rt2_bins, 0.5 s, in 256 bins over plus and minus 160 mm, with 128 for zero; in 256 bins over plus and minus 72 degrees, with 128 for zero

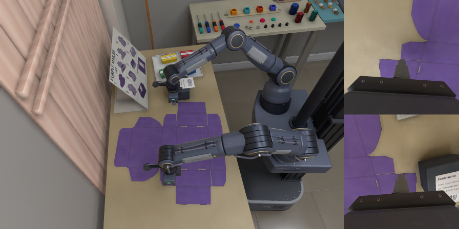R 601 -100 873, 0 -3 -100, 0 -100 3, 0. L 601 319 868, 0 3 -100, 1 -100 -3, 0. Base. Camera 525 707 1928, 7 -57 -82, -100 -4 -5

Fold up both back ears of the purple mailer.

0 142 134 92 128 128 128 255 139 143 95 128 128 128 254 128 128 128
